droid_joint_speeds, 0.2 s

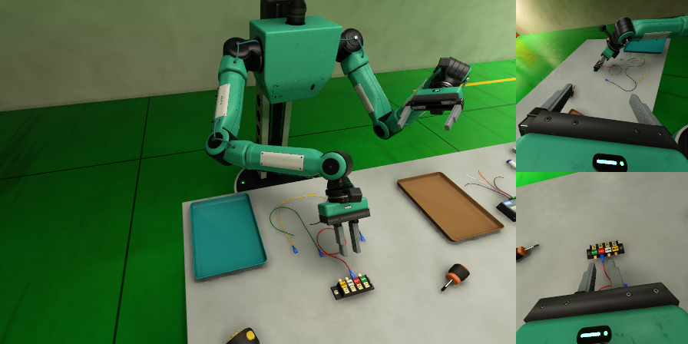R joints 63 23 -53 77 -153 75 45, 836 -179 76, 69 -5 -72, -8 -100 0, 24. L joints 43 17 -5 112 65 -90 137, 637 145 249, 49 -76 -43, -85 -32 -41, 110. Torso joints 583. Camera 1054 -495 622, -69 24 -68, 32 95 1

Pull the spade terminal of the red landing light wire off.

[-0.06, -0.05, -0.09, -0.22, -0.07, -0.25, 0.02, 0.80, 0.00, 0.00, 0.00, 0.00, 0.00, 0.00, 0.00, 0.00, -0.001]
